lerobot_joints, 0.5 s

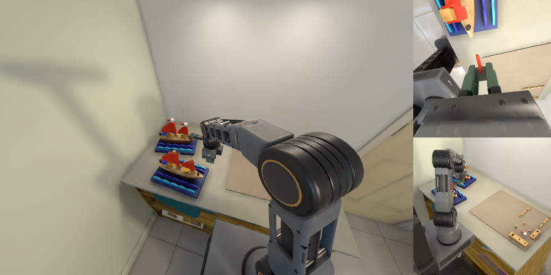R joints -40 18 107 0 56 -47, 389 273 1030, 0 0 -100, 100 -5 0, 18. Torso joints 526. Base. Camera 18 189 1556, 67 19 -71, 27 -96 0
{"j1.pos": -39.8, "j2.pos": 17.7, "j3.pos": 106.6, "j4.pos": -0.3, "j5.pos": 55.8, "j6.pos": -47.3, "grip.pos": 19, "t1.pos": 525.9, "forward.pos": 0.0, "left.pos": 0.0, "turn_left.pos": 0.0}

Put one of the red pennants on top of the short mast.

{"j1.pos": -49.8, "j2.pos": 25.0, "j3.pos": 94.1, "j4.pos": -0.1, "j5.pos": 60.9, "j6.pos": -35.5, "grip.pos": 0, "t1.pos": 525.9, "forward.pos": -0.1, "left.pos": 0.0, "turn_left.pos": 0.0}
